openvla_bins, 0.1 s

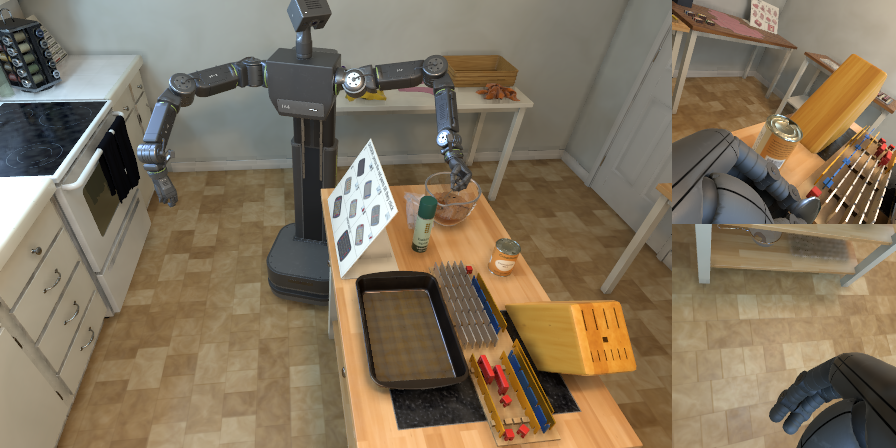R -626 -96 1557, -40 42 82, 62 78 -9, 30, tips 13 18 105, 20 60 105, 5 61 105, -8 34 55, -18 33 50. L 402 -123 1414, -50 80 -32, -86 -44 25, 0, tips 13 -33 104, 19 -42 105, 6 -41 104, -9 -36 47, -18 -36 43. Base. Camera 1894, 3 -77 -64

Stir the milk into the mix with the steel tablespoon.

128 128 128 128 128 128 95 128 128 128 128 128 128 128 128 128 128 128 128 128 128 128 131 121 136 128 128 128 0 128 128 128 128 128 128 128 128 128 128 128 128 128 128 128 128 128 128
